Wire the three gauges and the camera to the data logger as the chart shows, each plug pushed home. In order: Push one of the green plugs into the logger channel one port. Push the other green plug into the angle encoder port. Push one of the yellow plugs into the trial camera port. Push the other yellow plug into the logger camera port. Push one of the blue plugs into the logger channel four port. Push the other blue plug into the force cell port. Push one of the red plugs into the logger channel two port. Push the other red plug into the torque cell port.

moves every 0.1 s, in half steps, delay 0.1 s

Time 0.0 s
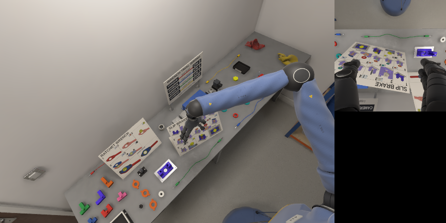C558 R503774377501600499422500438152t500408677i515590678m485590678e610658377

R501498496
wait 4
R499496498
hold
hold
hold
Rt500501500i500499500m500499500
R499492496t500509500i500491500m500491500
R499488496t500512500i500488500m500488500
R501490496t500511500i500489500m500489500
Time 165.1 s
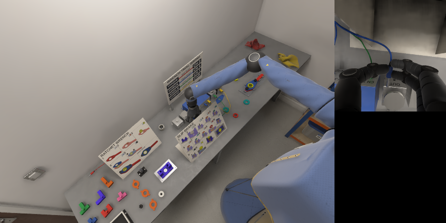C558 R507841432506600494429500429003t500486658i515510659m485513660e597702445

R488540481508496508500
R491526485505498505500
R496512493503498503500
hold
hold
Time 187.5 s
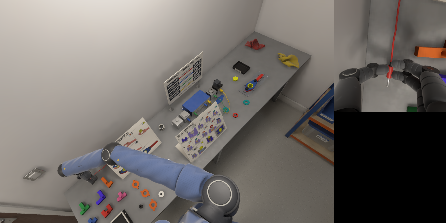C558 R297854326499600500577501436004t500486658i515511659m485513660e397719325

hold
hold
Rt500517489i500486492m500483491
hold
R503488497
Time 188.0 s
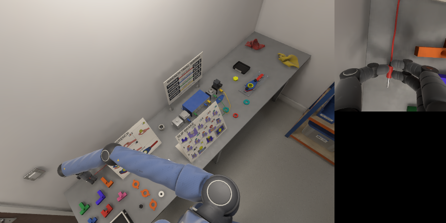C558 R297854326499600500577500436003t500486658i515511660m485513661e397720325

R503474495500502500500
R504450493500506500500
R505428489500510498500
R503406488500512498500
R501396486500514500500
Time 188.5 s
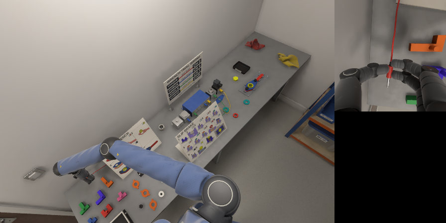C558 R297841324500600500573501432003t500486658i515511660m485513661e398712330

R500392492500516500500
R496390493499518498500
R491388494499522498500
R491388494499524498500e491442485
R491386496499524498500e490426481
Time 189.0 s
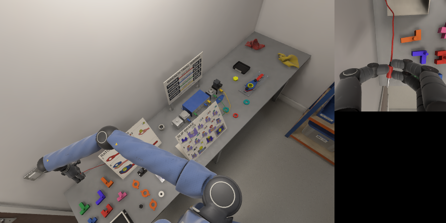C558 R295812323499600500560501420003t500486658i515511660m485513661e400695337

R489386493500522500500e490426475
R491392494500522498500e490424467
R491394496500522498500e493420463
R493400496500522500500e490436465
R493404496498522500500e494446467
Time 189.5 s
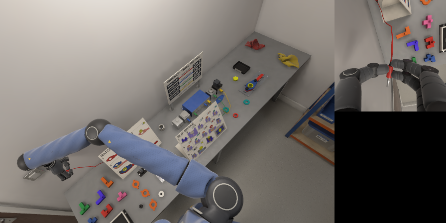C558 R292779322499600501539501408003t500486658i515511660m485513661e400667333

R497412497499520498500e495450464
R499418498500520498500e496460468
R500426498500518500500e497462472
R502432499500516500500e495462470
R504440499500516498500e497474472
